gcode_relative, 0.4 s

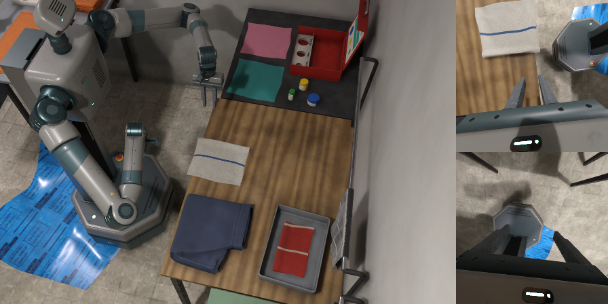R 299 -123 840, -9 0 -100, 0 -100 0, 120. L 534 191 942, 3 -21 -98, -100 -1 -3, 35. Base. Camera 920 -982 2436, -14 53 -84, 98 22 -2

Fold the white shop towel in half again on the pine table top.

T1 G91 G1 X36.8 Y-0.3 Z-12.2 A0.6 B-6.0 C10.1 S106.7
T2 G91 G1 X-2.3 Y-9.7 Z-17.0 A0.2 B-9.0 C0.0 S41.7
